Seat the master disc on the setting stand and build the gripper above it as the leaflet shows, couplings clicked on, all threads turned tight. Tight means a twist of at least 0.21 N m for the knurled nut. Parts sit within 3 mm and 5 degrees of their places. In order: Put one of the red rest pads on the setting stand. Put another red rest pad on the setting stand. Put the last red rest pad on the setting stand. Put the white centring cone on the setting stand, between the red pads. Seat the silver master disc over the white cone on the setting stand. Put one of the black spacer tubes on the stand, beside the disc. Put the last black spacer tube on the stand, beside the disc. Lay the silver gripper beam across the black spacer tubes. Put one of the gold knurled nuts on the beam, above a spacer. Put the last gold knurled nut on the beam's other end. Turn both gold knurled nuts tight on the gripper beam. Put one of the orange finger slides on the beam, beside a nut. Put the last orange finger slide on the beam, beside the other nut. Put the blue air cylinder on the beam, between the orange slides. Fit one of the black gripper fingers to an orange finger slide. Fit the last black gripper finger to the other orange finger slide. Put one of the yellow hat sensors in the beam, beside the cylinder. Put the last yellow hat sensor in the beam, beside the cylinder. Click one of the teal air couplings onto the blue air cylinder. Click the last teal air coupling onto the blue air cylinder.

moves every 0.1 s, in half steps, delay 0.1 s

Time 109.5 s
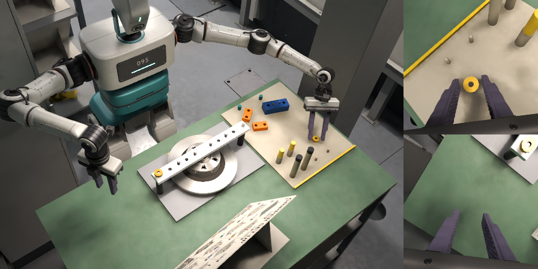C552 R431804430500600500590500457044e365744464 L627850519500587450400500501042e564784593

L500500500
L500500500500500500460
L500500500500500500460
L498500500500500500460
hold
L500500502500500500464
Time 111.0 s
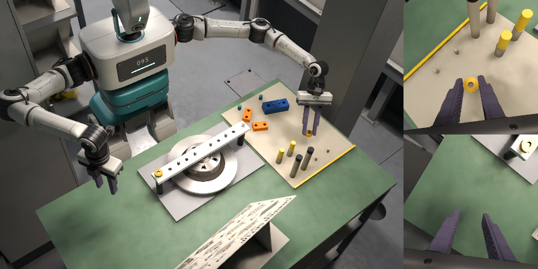C552 R431804430500600500590500457044e365744464 L614838518499587450400501504029e564780605

L403456490500508502500
L403456488500508502500
L403456488500506502500
L405456490500506502500
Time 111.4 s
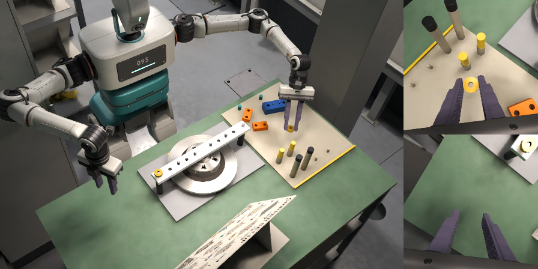C552 R431804430500600500590500457044e365744464 L593829516497587450400501508029e563776616

L405456490500506502500
L405456490500506502500
L403458488500508502500
L403456488500508502500
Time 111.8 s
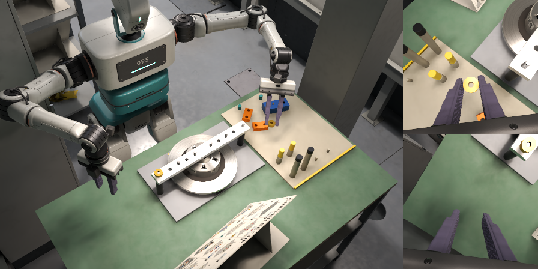C552 R431804430500600500590500457044e365744464 L573819514495587450401501512029e562774620

L405458490500506502500
L411466490500506502500
L420478491500506502500e503488484
L448496494e502492494
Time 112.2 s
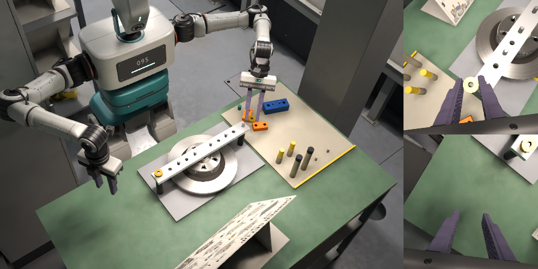C552 R431804430500600500590500457044e365744464 L552811512492587451401500516029e562772618

L476512497500504500500
L494514498
hold
L500500500
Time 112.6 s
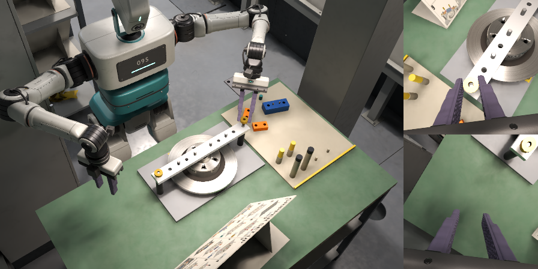C552 R431804430500600500590500457044e365744464 L547813512491587451402500518029e562772617

hold
hold
L502504502
L502510502
L500516502
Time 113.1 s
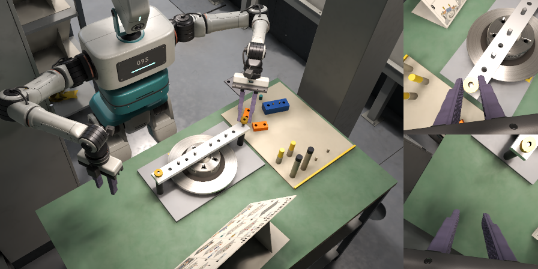C552 R431804430500600500590500457044e364744464 L548813512491587451402500518029e562772618

L500520500
L500520500
L500518500
hold
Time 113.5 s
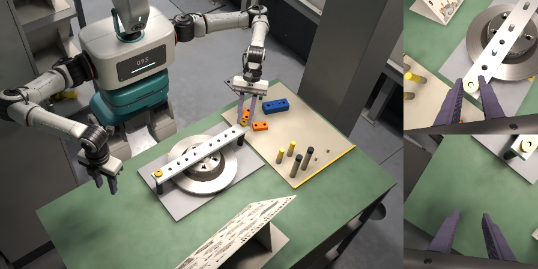C552 R431804430500600500590500457044e364744464 L548818512491587451402500518029e562773618

hold
hold
L500506502500500500510
hold
hold
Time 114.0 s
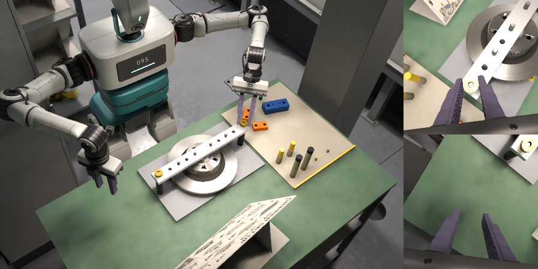C552 R431804430500600500590500457044e364744464 L548818512491586450402500518029e562773619

hold
R510502508500494500500 L500488500
R529504519500482500500 L500470500
R547506530500474500500 L500468500504496500500
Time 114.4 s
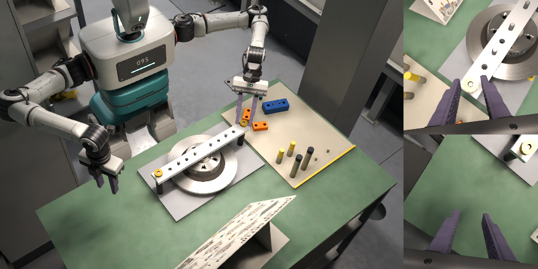C552 R432804431500600500592500460044e365744464 L547817512491586451402500518039e562773619

R556508536500470500500 L502480500512490499500
R558508538500468500500 L502490500518486499500
R560508538500466500500 L502496502522482499500
R560508538500466500500 L502498502526480499500
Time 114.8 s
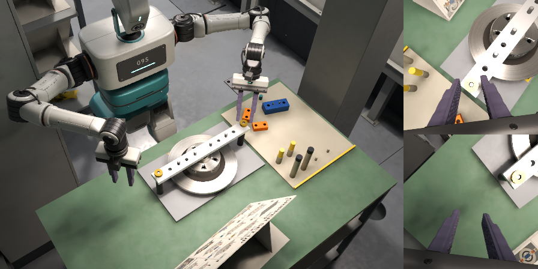C552 R444806438500600500598500482044e372743462 L548813512495591459401499510039e563771613

R560508538500468500500e546492498 L502500500526480501500
R558508536500468500500e546492500 L500500500524480501503
R558508538500466498500e548494500 L500498502522480501500
R558510538500466498500 L500498500522480501500
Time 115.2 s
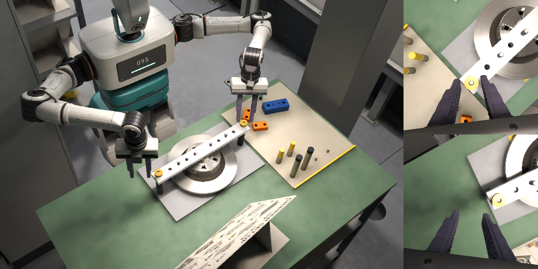C552 R459808448500600500599500511044e386741462 L548812512500598478400498493039e564766598

R553514534500468500500 L498500500526480501500
R545518528502470500500 L498502502526480501500
R533524521502472500500 L498502504522482503500e492484458
R518520511500480498500 L500502504516486501500
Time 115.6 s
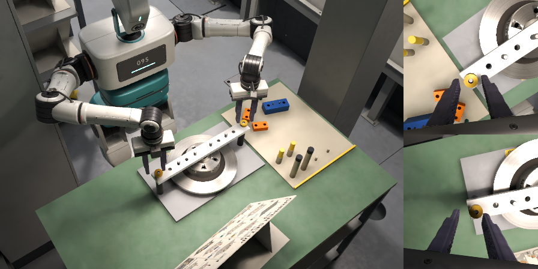C552 R468811453499600500595501531044e393742461 L548813513501600495402499479042e563764589

R508510506 L500500502508494500500
hold
hold
hold
R498514498 L500516498
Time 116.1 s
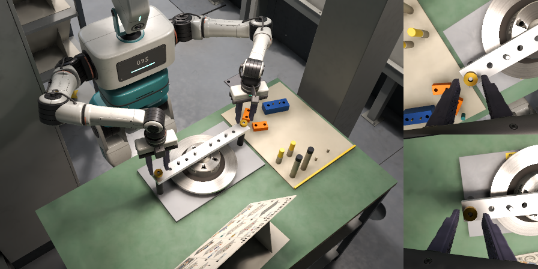C552 R470813454500600500593500537044e395743461 L548813513500600500403500475042e562762585

R498530500 L500530498
R498536500 L500536500
R500532500500498500500 L500534500500492500500
R500520500500488500500 L500520500500454500500
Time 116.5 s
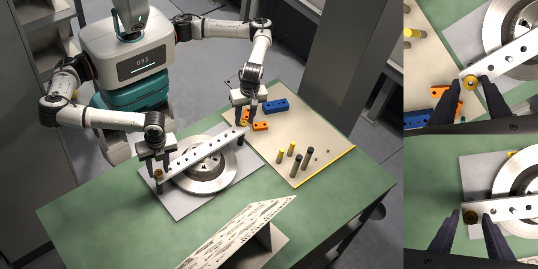C552 R470819454500600500593500537044e395746460 L548819513500600500403500474042e563765585

R500508500500476500500 L500506500500414502500
R500500500500470500500 L500500502500396500500
R500498500500468500500 L500500502500392500500e500492506
R500498500500468500500 L500500500500390500500
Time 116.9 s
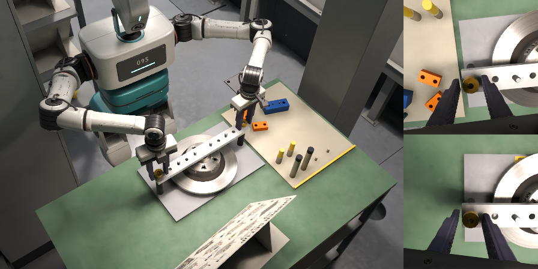C552 R470821454500600500584500554044e395748459 L548821513500600500437500422042e563765586

R500500500500468500500 L500500500500392500500
R500502500500468500500 L500500498500392500500
R500500500500470500500 L500500500500392500500e498488502
R500500500500470500500e502498502 L500500500500392500500
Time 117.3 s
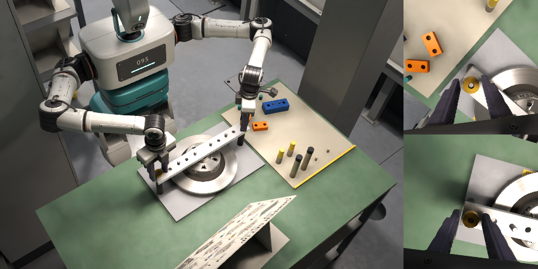C552 R470821454500600500571500570044e395749459 L548821513500600500504500400042e563764586

R500500500500472500500 L500498500500398500500
R500500500500482500500 L500500500500436500500
R500500500
hold
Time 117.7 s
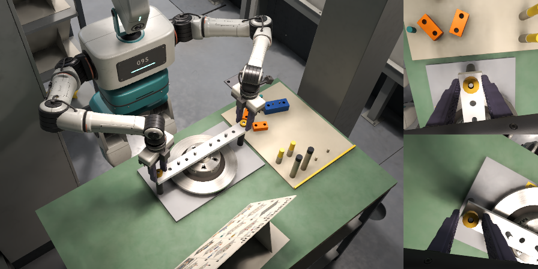C552 R470821454500600500556500583044e395749459 L548820513500600500567500425042e562762586

R500500502500500500460 L500500500500500500460
R500500500500500500460 L500500500500500500460
R500500500500500500460 L500500500500500500460
R500500500
R500500500500500500460 L500500500500500500469
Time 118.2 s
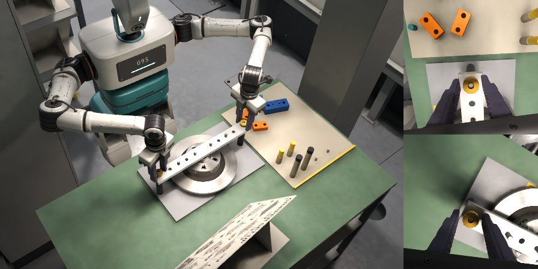C552 R470821454500600500556500583031e395749459 L548821513500600500567500426029e562762586

R500500500500500500490
R500500500500500500490
R500502500500500500490
R500502500500508500500 L500502500500508500500
R500502500500546500500 L500502500500546500500
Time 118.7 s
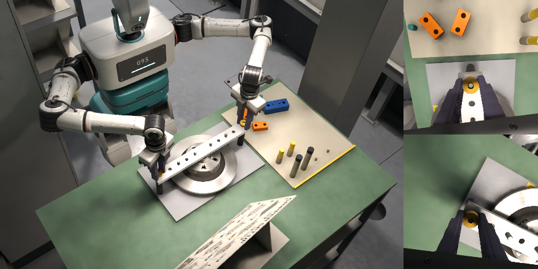C552 R470821454500600500556500583028e395749459 L548821513500600500567500426029e562762586

R500504500500588500500 L500502500500588500500
R500502500500606500500e502482508 L500502500500606500500
R500502500500610500500 L500502500500610500500
R500502500500610500500 L500502500500610500500
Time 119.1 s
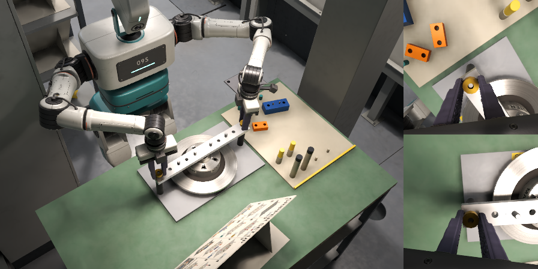C552 R470821454500600500595500532028e395747460 L548821513500600500509500400029e562764586

R500502500500610500500e504480508 L500502500500610500500
R500502500500610500500 L500502500500610500500
R500502500500610500500 L500502502500610500500
R500502500500610500500e504480512 L500502502500610500500
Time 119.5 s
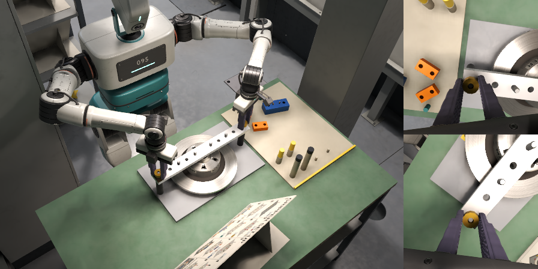C552 R470821454500600500587500451028e396742461 L548821513500600500432500427029e563765586

R500502500500610500500 L500502502500610500500e500500502
R500502500500610500500 L500502502500610500500
R500502500500610500500 L500502502500610500500
R500502500500610500500e507476514 L500502502500612500500
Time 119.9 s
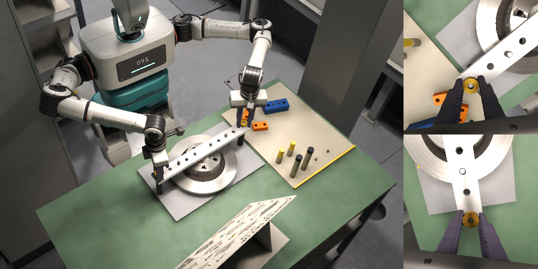C552 R470821454500600500523500403028e397738464 L548821513500600500400500501029e563766585

R500502500500610500500e504484510 L500502502500612500500
R500502500498610500500e502494504 L500502502500610500500
R500502500500610500500e500500500 L500502502500610500500
R500502500500610500500e500498502 L500502502500610500500
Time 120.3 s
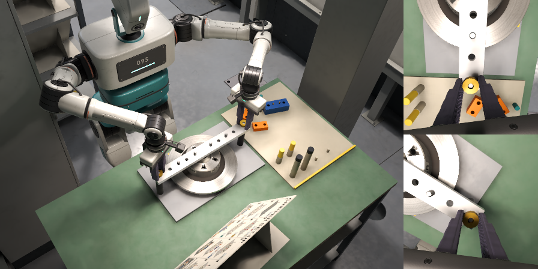C552 R470821454500600500443500418028e398735466 L548821513500600500434500575029e563767585

R500502500498610500500e500500500 L500502500500610500500
R500502500500610500500 L500500500500610500500
R500502500500610500500e500500500 L500500500500610500500
R500502500500610500500e500504498 L500500500500610500500
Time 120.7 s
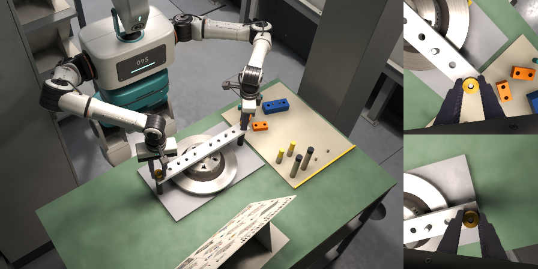C552 R470821454500600500401500487028e398734466 L548821513500600500511500599029e563768585

R500502500500610500500e498508496 L500500500500610500500
R500500500500610500500 L500500500500610500500
R500500500500610500500e498502498 L500500500500610500500
R500500500500610500500 L500500500500610500500
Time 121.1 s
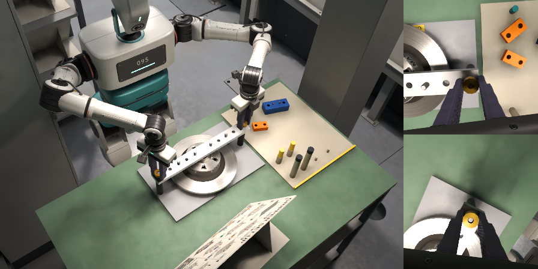C552 R470821454500600500423500564028e398735466 L548821513500600500581500559029e563769585

R500500500500604500500 L500500500500602500500
R500500500500564500500 L500500500500564500500
R500500500500522500500 L500500500500522500500
hold
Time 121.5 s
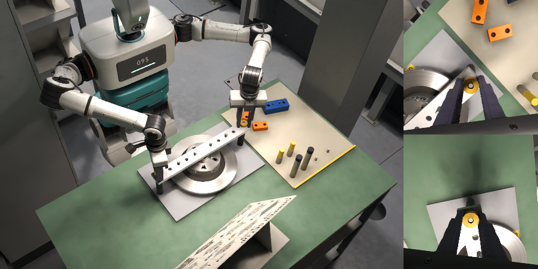C552 R470821454500600500473500596028e399733467 L548821513500600500600500503029e563770585

hold
R500500500500500500514 L500500500500500500513
hold
hold
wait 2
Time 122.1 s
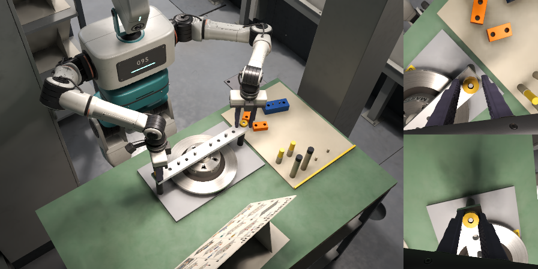C552 R470821454500600500473500596034e399733467 L548821513500600500600500503042e563770585

hold
R500500500500492500500 L500500500500492500500e500492504
R500500500500454500500 L500500500500454500500
R500500500500414500500 L500500500500414500500
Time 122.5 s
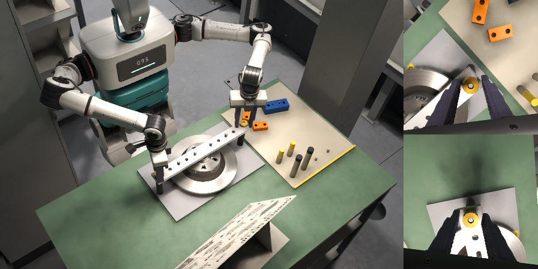C552 R470821454500600500467500594042e399733467 L548821513500600500599500510042e563769585

R500502500500396500500 L500500500500394500500
R500502500500394500500 L500500500500390500500
R500500500500392500500 L500500500500390500500
R500500500500392500500 L500500500500390500500e500492504
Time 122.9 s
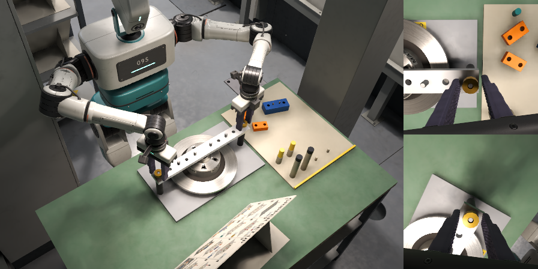C552 R470821454500600500410500544042e397738464 L548821513500600500563500578042e563769585

R500500500500392500500 L500500500500390500500
R500500500500392500500 L500500500500390500500
R500500500500392500500 L500500500498390500500
R500500500500392500500e498514494 L500500500498392500500
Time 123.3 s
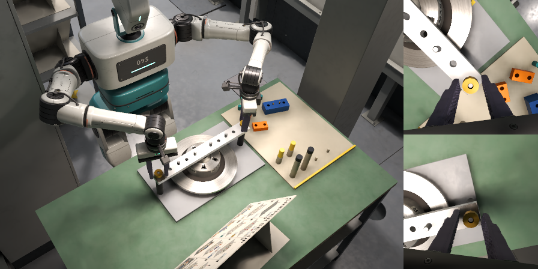C552 R470821454500600500407500464042e396743461 L548821513500600500485500599042e563768585

R500500500500392500500 L500500500500392500500
R500500500500392500500 L500500500500390502500e500494502
R500502498500394500500 L500500500500390500500
R500500500500394500500 L500500500500390500500
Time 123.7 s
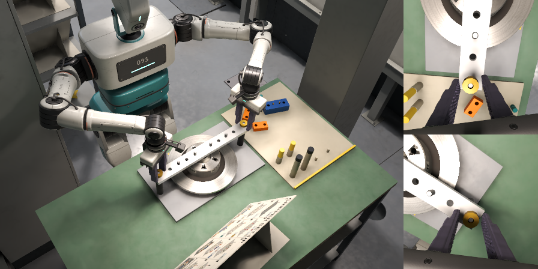C552 R470821454500600500462500407042e395746460 L548821513500600500417500555042e563767585

R500500500500392500500 L498500500500390500500
R500500500500392500500 L500500500500390500500e498490500
R500500500500392500500e500510498 L500500500500390500500
R500500500500392502500 L500500500500390500500
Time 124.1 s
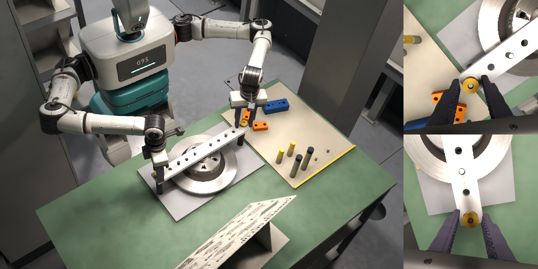C552 R470821454500600500541500409042e395750458 L548821513500600500403500476042e563766585

R500500500500392502500 L500500500500390500500
R500502502500392500500 L500500500500390500500
R500500500500392500500 L500500500500390500500
R500500500500392500500e500508498 L500500500500392500500
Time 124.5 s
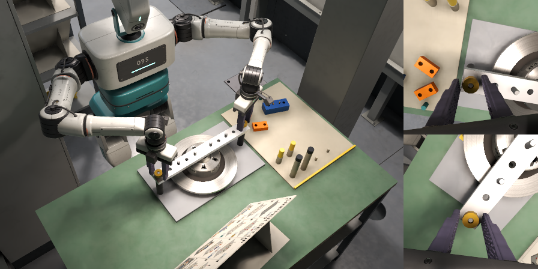C552 R470821454500600500598500478042e395754457 L548821513500600500462500407042e563765586

R500500500500392502500 L500500500500392500500
R500500500500392502500 L500500500500390500500
R500500500500392500500 L500500500500390500500e498488498
R500500500500400500500 L500500500500398500500
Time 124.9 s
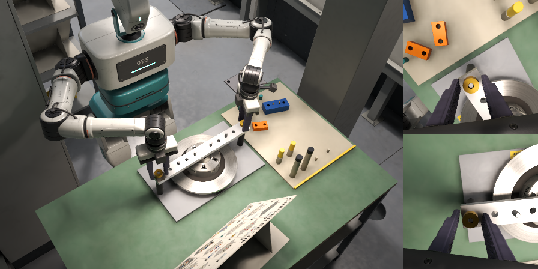C552 R470821454500600500588500548042e395756457 L548821513500600500533500406042e563764586

R498502500500438500500 L500500500500436500500
R500500500500478500500
L500500500
R502500500500500500460 L498500500500500500460
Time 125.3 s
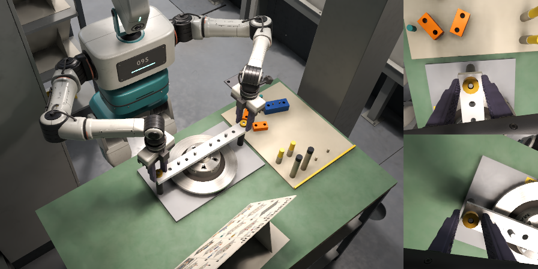C552 R470821454500600500564500577042e395757456 L548821513500600500566500425042e562763586

R500500500500500500460 L500500500500500500460
R500500500500500500460 L500500500500500500460
R500500500500502500470
L500500500500500500462
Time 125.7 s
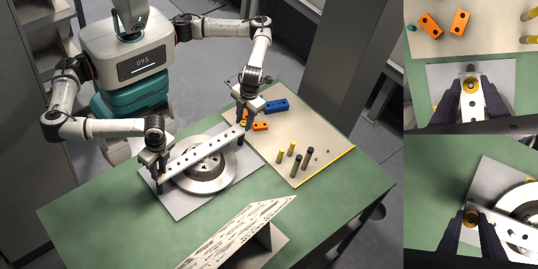C552 R470821454500600500564500577029e395757456 L548821513500600500566500425029e562763586

R500500500500500500500
R500500500500506500500 L500500500500508500500
R500500500500546500500e500490502 L500500500500546500500
R500500500500588500500 L500500500500588500500
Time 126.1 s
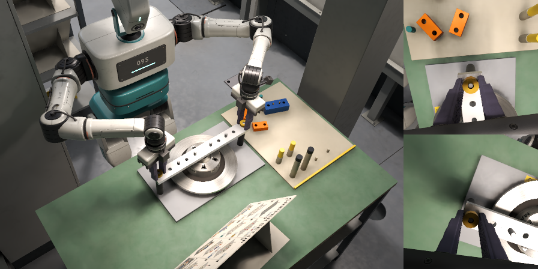C552 R470821454500600500569500573029e395757456 L548821513500600500561500421028e562763586

R500500500500606500500 L500500500500606500500
R500500500500610500500 L500500500500610500500
R500500500500610500500e500486504 L500500500500610500500
R500500500500610500500 L500500500500610500500
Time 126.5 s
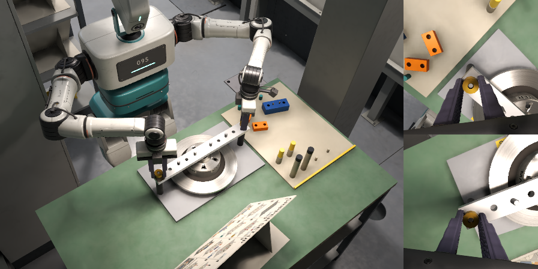C552 R470821454500600500600500502029e395755457 L548821513500600500486500401028e563764586

R500500500500610500500 L500500500500610500500
R500500500500610500500e500484506 L500500500500610500500e502498500
R500500500500610500500 L500500500500610500500
R500500500500610500500 L500500500500610498500
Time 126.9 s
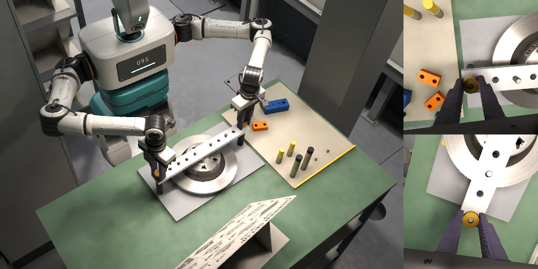C552 R470821454500600500569500427029e395752458 L548821513500600500418500443028e563765586

R500500500500610500500 L500500500500610500500
R500500500498610500500e500478508 L500498500500610500500
R500498500498610500500 L500498500500610500500
R500498500500610500500 L500498500500610500500
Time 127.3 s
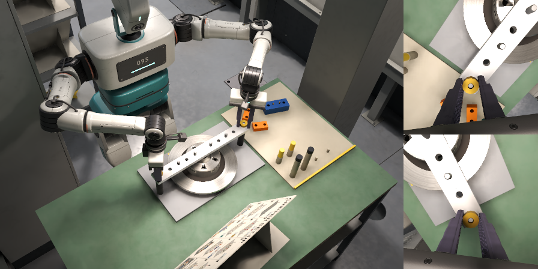C552 R470821454500600500492500400029e395749459 L548821513500600500403500523028e563766585

R500498500498610498500 L500498500500610500500
R500498500498610500500 L500498500500610500500e500498502
R500498500500610500500 L500498500500610500500
R500498500500610500500e504478510 L500498500500610500500
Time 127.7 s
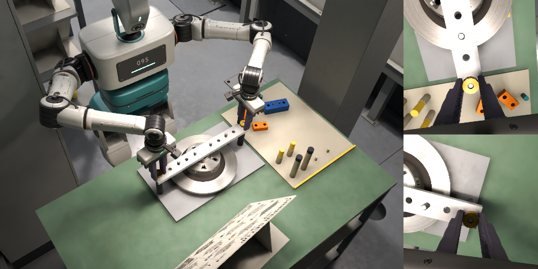C552 R470821454500600500421500439029e395745460 L548821513500600500451500587028e563767585

R500498500498610500500 L500498500500612500500
R500498500498610500500 L500498500500612500500
R500498500500610500500 L500498500500610500500
R500498500500610500500e507476514 L500498500500610500500
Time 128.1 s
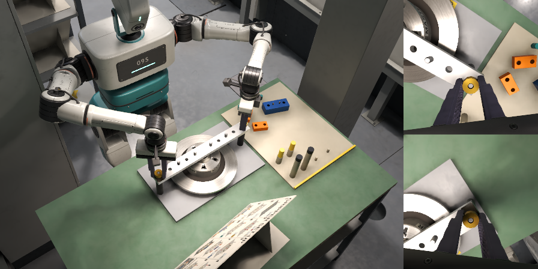C552 R470821454500600500401500517029e396741462 L548821513500600500533500595028e563768585

R500498500500610500500 L500498500500610500500
R500498500500610500500 L500498500500610500500e500496502
R500498500500610500500 L500498500500610500500
R500498500498604500500 L500498500500602500500
